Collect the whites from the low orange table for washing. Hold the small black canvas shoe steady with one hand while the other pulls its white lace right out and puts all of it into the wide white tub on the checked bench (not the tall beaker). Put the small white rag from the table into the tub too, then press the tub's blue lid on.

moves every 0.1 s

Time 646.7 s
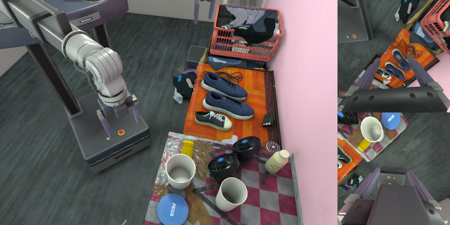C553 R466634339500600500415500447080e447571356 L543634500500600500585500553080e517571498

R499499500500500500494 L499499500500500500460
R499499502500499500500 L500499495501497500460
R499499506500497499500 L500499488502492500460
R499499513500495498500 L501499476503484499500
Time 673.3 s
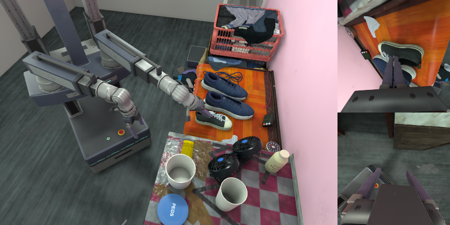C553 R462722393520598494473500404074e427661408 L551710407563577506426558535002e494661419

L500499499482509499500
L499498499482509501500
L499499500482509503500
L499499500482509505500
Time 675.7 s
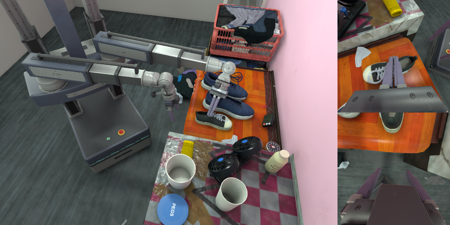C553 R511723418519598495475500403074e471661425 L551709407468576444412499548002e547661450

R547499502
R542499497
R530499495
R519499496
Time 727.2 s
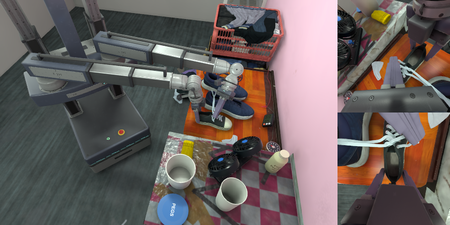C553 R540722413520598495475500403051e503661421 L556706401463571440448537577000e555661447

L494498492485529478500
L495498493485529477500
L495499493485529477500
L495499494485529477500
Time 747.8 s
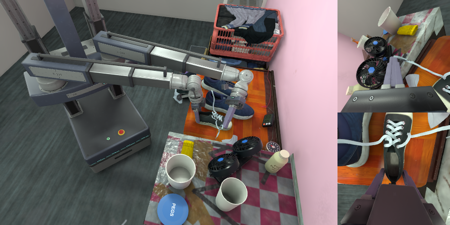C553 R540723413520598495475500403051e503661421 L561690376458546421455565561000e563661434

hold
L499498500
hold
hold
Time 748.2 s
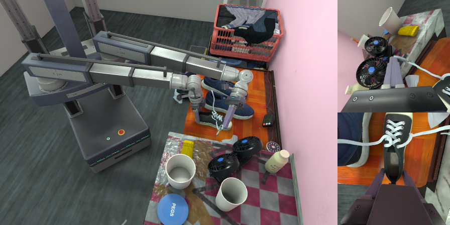C553 R540723413520598495475500403051e503661421 L561690376459545421454564561000e563661434

hold
hold
hold
hold
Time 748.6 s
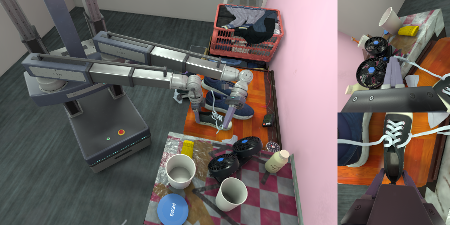C553 R540723413520598495475500403051e503661421 L561690376459545421454564561000e563661434

hold
hold
hold
hold
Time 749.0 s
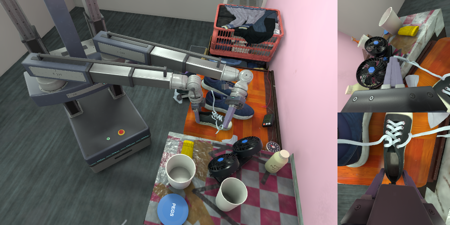C553 R540723413520598495475500403051e503661421 L561690376459545421454564561000e563661434

hold
hold
hold
hold
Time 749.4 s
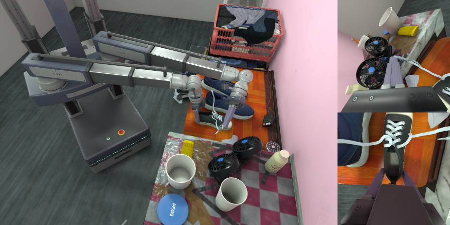C553 R540723413520598495475500403051e503661421 L561690376459545421454564561000e563661434

hold
hold
hold
hold
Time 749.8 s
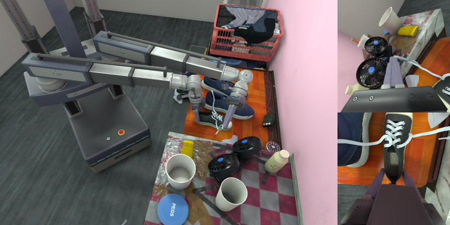C553 R540723413520598495475500403051e503661421 L561690376459545421454564561000e563661434

hold
hold
hold
hold
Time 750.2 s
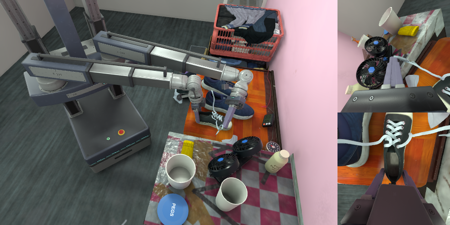C553 R540723413520598495475500403051e503661421 L561690376459545421454564561000e563661434

hold
hold
L498504502504499502500
L496510505509498504500
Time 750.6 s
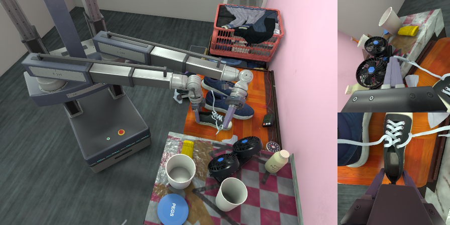C553 R540723413520598495475500403051e503661421 L561690376459546422453563562000e563661434

L493519509516495507500
L492524511521493509500
L493522511520493508500
L495516508514495505500
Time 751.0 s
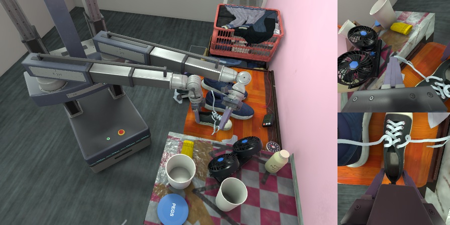C553 R540723413520598495475500403051e503661421 L558699380459559431442541570000e561661432

L497508505508497502500
L498502502503499501500
L499499500
hold
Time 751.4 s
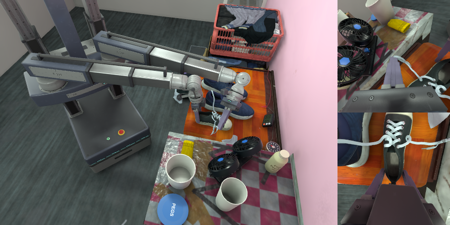C553 R540723413520598495475500403051e503661421 L558701381459563434439535571000e560661432

hold
hold
hold
L499499500500500500516
hold
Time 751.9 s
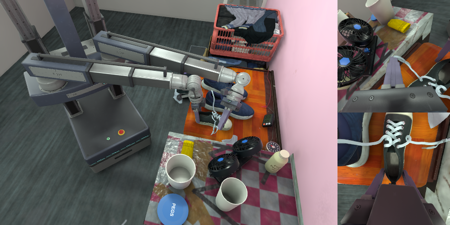C553 R540723413520598495475500403051e503661421 L558701381459563434440535572000e560661432

hold
L500498500
hold
hold
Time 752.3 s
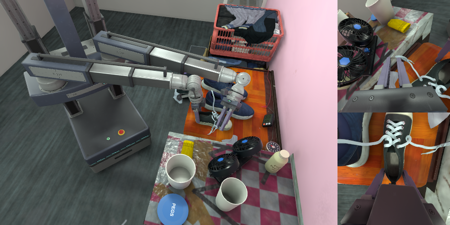C553 R540723413520598495475500403051e503661421 L558701381459563434439535572016e560661432

hold
hold
hold
hold
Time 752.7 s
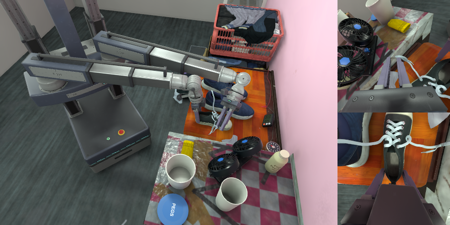C553 R540723413520598495475500403051e503661421 L558701381459563434439535571016e560661432

hold
hold
hold
hold
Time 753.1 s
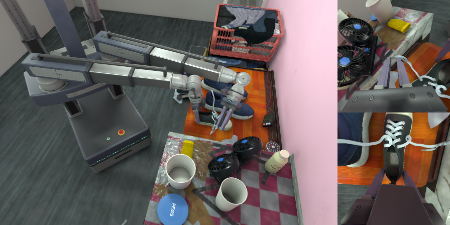C553 R540723413520598495475500403051e503661421 L558701381459563434439535571016e560661432

hold
hold
L503496508501499504504
L507495518503497509508
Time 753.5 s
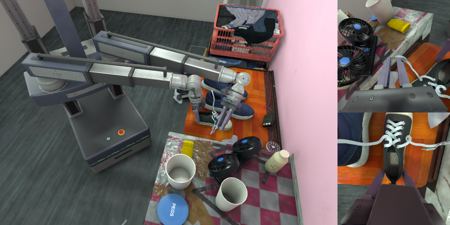C553 R540722413520598495475500403051e503661421 L558701382458563434439534571016e561661432

L514497533510495515500
L518502544517494519500
L522510551524494518500
L521515551528494515500
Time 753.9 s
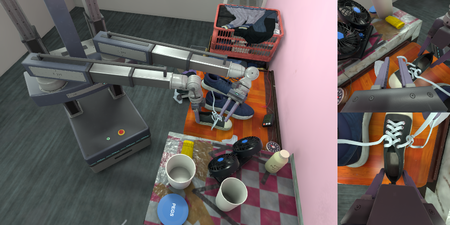C553 R540723413520598495475500403051e503661421 L565702397449565444429504570024e573661441

L516514542525495510500
L511510529518496506500
L505505516510498503500
L502501506
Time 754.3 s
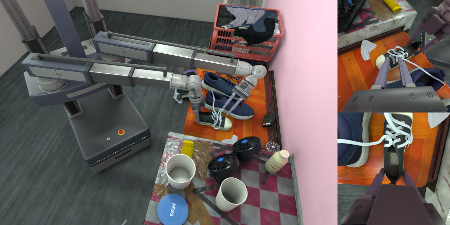C553 R540723413520598495475500403051e503661421 L570707410444572459426479563024e581661443

hold
hold
hold
hold
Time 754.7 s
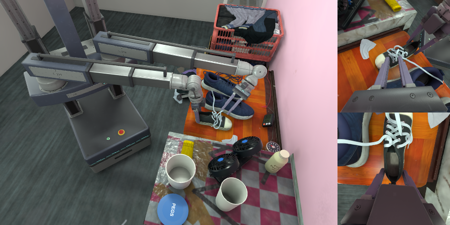C553 R540723413520598495475500403051e503661421 L571707411444572459426478563024e581661443

hold
hold
hold
hold
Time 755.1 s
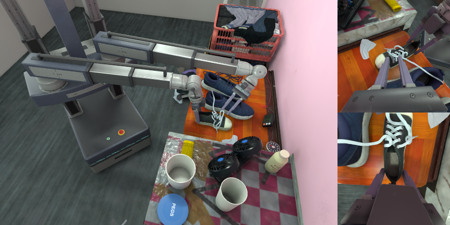C553 R540723413520598495475500403051e503661421 L570707410444572459426478563024e581661443

hold
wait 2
L497495491496498500500
L495490479492496501500
L492480464486493502500
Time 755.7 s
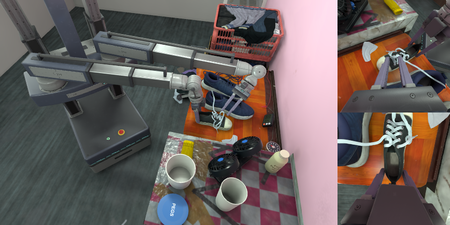C553 R540723413520598495475500403051e503661421 L570705407445570455424481563024e580661443

L492471455481490504500
L491463450478488507500
L492459450479488508500
L493459454480490508500
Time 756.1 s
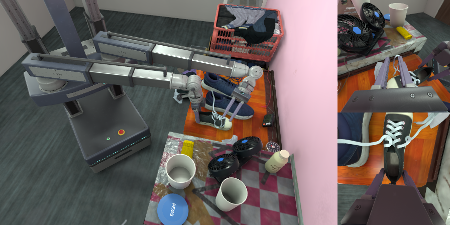C553 R540723413520598495475500403051e503661421 L567693389448551431417490555024e575661440

L494460460481491507500
L496464467484492507500
L497468473487493507500
L498475481490496506500
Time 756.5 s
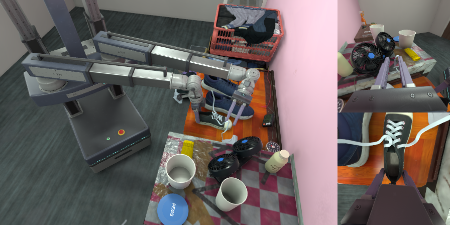C553 R540723413520598495475500403051e503661421 L565680375453529417412493547024e571661435

L499481487493497504500
L500489493496498502500
L499494497
hold
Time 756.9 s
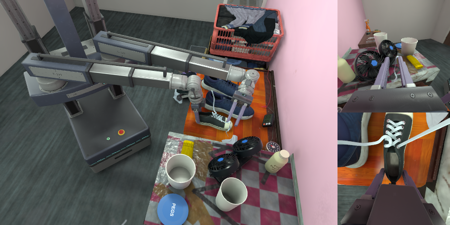C553 R540722413521598494473500404051e503661420 L565676372454523414411493545024e570661434

L499497499499500500500
hold
hold
hold
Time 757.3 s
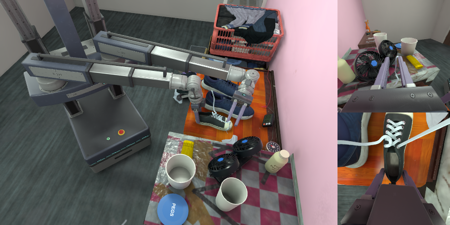C553 R540722413521598494473500404051e503661420 L565676372454522414411493546024e570661434

hold
hold
hold
hold
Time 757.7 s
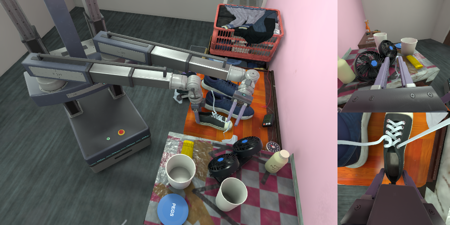C553 R540722413521598494473500404051e503661420 L565675372454522414411493546024e570661434

hold
hold
hold
hold
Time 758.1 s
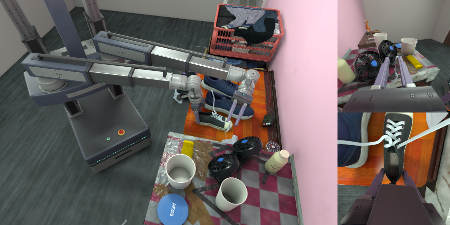C553 R540722413521598494473500404051e503661420 L565675372454522414411493546024e570661434

hold
hold
hold
hold
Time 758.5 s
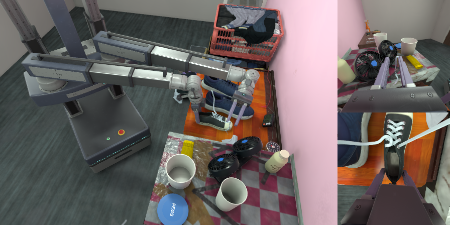C553 R540722413521598494474500404050e503661420 L565675372454522414411493546024e570661434

hold
hold
hold
hold
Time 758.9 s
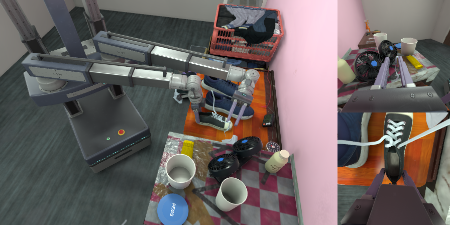C553 R540722413521598494474500404050e503661421 L565675372454522414411493546024e570661434

hold
hold
hold
hold
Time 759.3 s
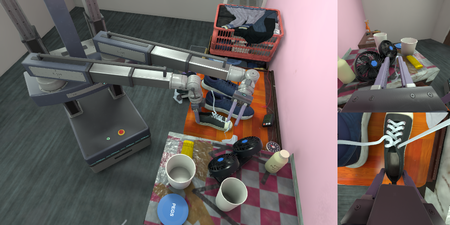C553 R540722413521598494474500404050e503661421 L565675372454522414411493546024e570661434

hold
hold
hold
hold
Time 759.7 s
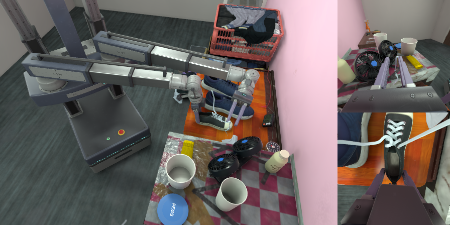C553 R540722413521598494474500404050e503661421 L565675372454522414411493546024e570661434

hold
hold
hold
hold
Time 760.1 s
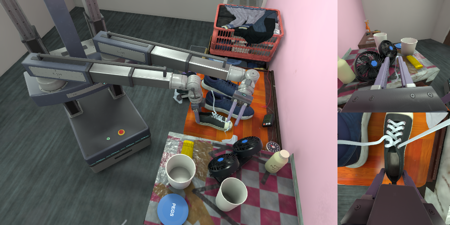C553 R540722413521598494474500404050e503661421 L565675372454522414411493546024e570661434

hold
hold
hold
hold
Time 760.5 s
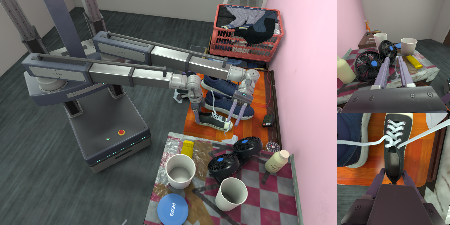C553 R540722413521598494474500404050e503661421 L565675372454522414411493546024e570661434

hold
hold
hold
hold
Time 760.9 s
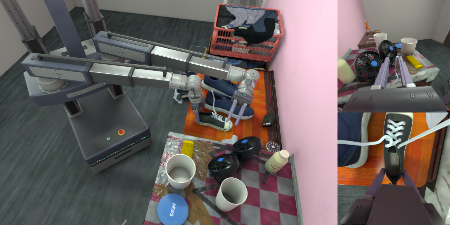C553 R540722413521598494474500404050e503661421 L565675372454522414411493546024e570661434

hold
hold
L501499498496501492520
L502502497492504483500
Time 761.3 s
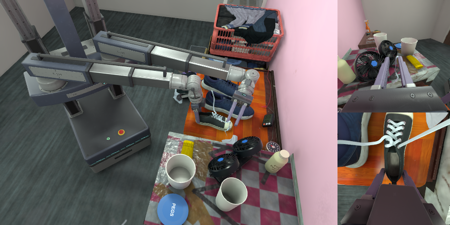C553 R540722413521598494474500404050e503661421 L565675372454523414411497546024e570661434

L503505496487508470500
L504507496483511460500
L502506498480513454500
L500503500478514453500
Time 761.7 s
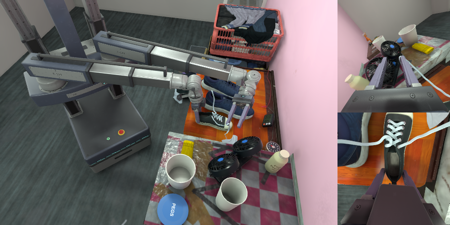C553 R540722413520598494475499403050e503661421 L566678370455526415429548552043e571661432

L496499501476514454500
L494496502475514454500
L492495502474514454500
L493495502474514454500
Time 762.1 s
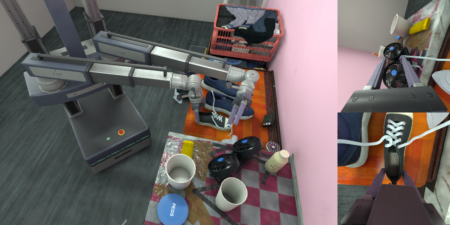C553 R540722413520598494475499403050e503661421 L565677371455526414484592536044e569661433

L493494502474514454500
L493494502474513454500
L492494502474513455500
L493493501475512457500
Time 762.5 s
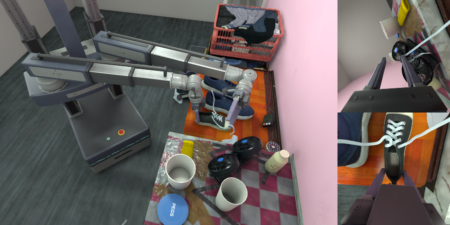C553 R540722413520598494475499403050e503661421 L562676372455523414546589499044e567661435

L495492498478509464500
L497491495481507472500
L498492494486505481500
L499494494491503489500
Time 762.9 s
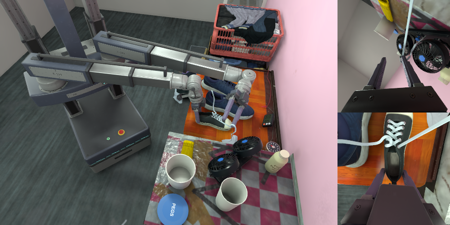C553 R540722413520598494475499403050e503661421 L561673371454519413576559472044e566661434

L499496496496501495500
hold
hold
hold
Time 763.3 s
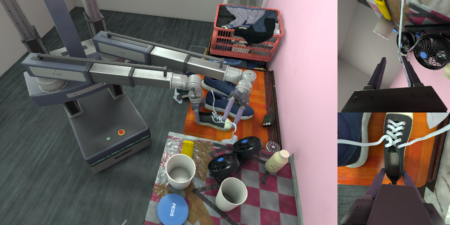C553 R540722413520598494475499403050e503661421 L561672370454517413578555470044e566661433

hold
hold
hold
hold
